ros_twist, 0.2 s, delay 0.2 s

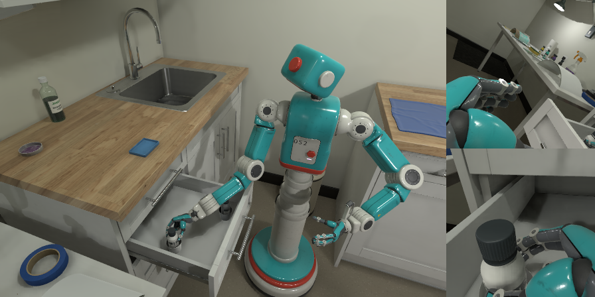R 447 -364 679, 83 -5 -56, -6 -100 0, 29, tips 11 8 82, 16 47 83, 4 47 83, -7 28 38, -14 27 35. L 339 77 792, 11 -99 0, -99 -11 1, 63, tips 10 8 81, 14 -69 82, 3 -70 83, -8 -70 80, -19 -69 68. Camera 924 -5 1451, -77 -28 -58, -35 94 0

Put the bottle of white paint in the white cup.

right_twist: {linear: {x: 0.000, y: 0.000, z: 0.000}, angular: {x: 0.00, y: 0.00, z: 0.00}}
right_gripper: {position: 0.032}
right_thumb: {thumb_x: 0.007, thumb_y: -0.043, thumb_z: 0.003}
right_index: {index_x: 0.007, index_y: 0.030, index_z: 0.003}
right_middle: {middle_x: 0.001, middle_y: 0.026, middle_z: 0.003}
right_ring: {ring_x: 0.000, ring_y: 0.000, ring_z: 0.000}
right_little: {little_x: 0.000, little_y: 0.000, little_z: 0.000}
left_twist: {linear: {x: 0.002, y: 0.000, z: -0.001}, angular: {x: 0.00, y: 0.00, z: 0.00}}
left_gripper: {position: 0.063}
left_thumb: {thumb_x: 0.000, thumb_y: 0.000, thumb_z: 0.000}
left_index: {index_x: 0.000, index_y: 0.000, index_z: 0.000}
left_middle: {middle_x: 0.000, middle_y: 0.000, middle_z: 0.000}
left_ring: {ring_x: 0.000, ring_y: 0.000, ring_z: 0.000}
left_little: {little_x: 0.000, little_y: 0.000, little_z: 0.000}
